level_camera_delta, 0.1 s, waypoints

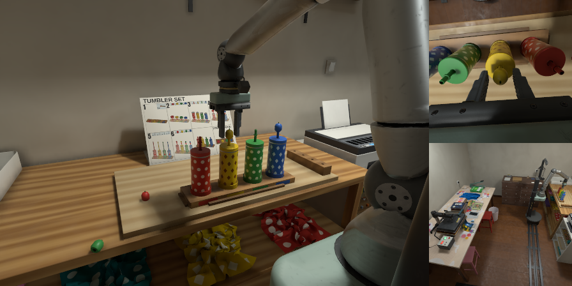R 46 204 688, 1 100 0, -91 0 -42, 40. Base. Camera 419, 0 33 95, 100 -1 0

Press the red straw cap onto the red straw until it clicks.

R500496500501499501500 B500501500
